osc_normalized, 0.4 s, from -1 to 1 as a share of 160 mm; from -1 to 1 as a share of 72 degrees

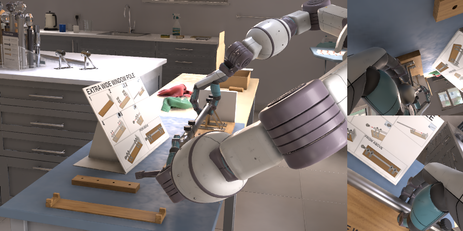R 682 -209 112, 0 0 -100, 98 21 0, 22, tips 21 38 153, 34 80 155, 9 80 154. L 592 237 100, 38 -81 45, 4 50 86, 54, tips 21 -21 153, 33 -95 154, 9 -96 154. Base. Camera 93 1379 533, 40 -88 -26, -91 -42 3

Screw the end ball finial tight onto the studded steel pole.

[0.000, 0.000, 0.000, 0.000, 0.000, 0.000, 0.88, 0.000, 0.000, 0.000, 0.000, 0.000, 0.000, 0.000, 0.000, 0.000, -0.009, -0.011, 0.013, -0.002, 0.007, 0.000, 0.00, 0.004, 0.016, -0.002, 0.000, -0.013, 0.000, -0.005, -0.011, 0.000, 0.000, 0.000, 0.000]
